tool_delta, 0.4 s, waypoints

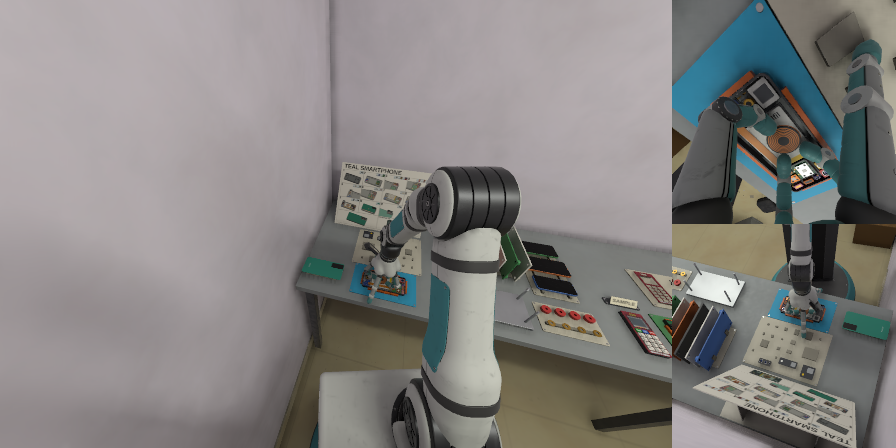R 183 772 494, 0 100 0, 97 0 -26, 37, tips 0 -27 132, 105 -34 136, 16 21 132, -16 22 132, -105 -34 136. Base. Camera 780, 0 69 73, 100 0 0

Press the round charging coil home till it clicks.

R500502479499500500503t500498500i506498494m501502500r499502500l495498495 B500500500
